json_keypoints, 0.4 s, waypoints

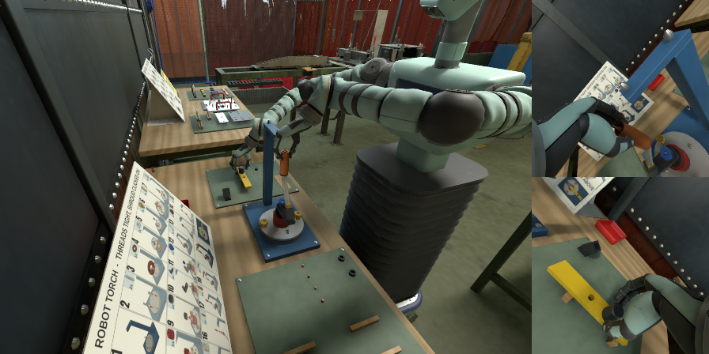R 572 -357 53, 0 0 -100, 100 1 0, 34, tips 13 16 104, 20 63 105, 5 63 105. L 519 -3 291, 4 2 -100, -100 2 -4, 16, tips 13 -27 104, 20 -56 105, 5 -55 105. Base. Camera 781 569 624, -28 -79 -55, -95 32 1
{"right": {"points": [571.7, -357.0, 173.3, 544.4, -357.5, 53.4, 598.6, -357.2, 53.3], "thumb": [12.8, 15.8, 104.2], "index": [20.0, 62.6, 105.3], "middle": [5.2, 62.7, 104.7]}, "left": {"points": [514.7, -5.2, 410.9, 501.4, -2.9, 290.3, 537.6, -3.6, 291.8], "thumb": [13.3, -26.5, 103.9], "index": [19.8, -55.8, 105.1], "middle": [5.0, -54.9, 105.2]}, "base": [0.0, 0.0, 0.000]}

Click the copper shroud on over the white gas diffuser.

{"right": {"points": [571.5, -357.1, 173.3, 544.1, -357.7, 53.3, 598.5, -357.4, 53.2], "thumb": [12.9, 15.6, 104.2], "index": [20.0, 62.8, 105.3], "middle": [5.2, 61.9, 104.9]}, "left": {"points": [514.0, 2.9, 411.3, 508.4, 2.7, 290.9, 529.7, 2.2, 291.8], "thumb": [17.0, -52.8, 92.8], "index": [17.7, -41.7, 100.7], "middle": [4.8, -40.0, 98.2]}}
